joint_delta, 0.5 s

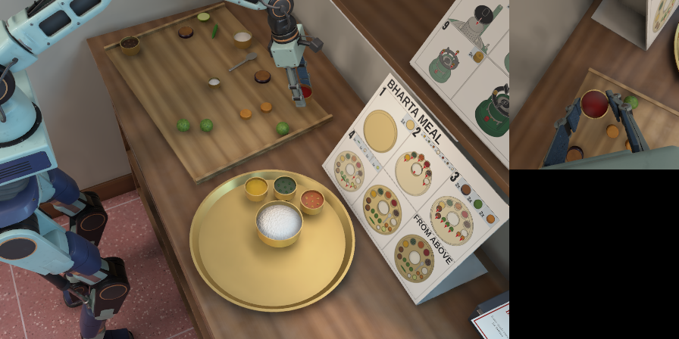R joints -5 62 -14 59 4 46 38, 742 -68 84, 22 -17 -96, -65 -76 -2, 56. Torso joints 407. Base. Camera 181 -1020 1151, 25 56 -79, 91 -41 -1

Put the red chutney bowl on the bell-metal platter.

R605438520585505459387494 B500500500
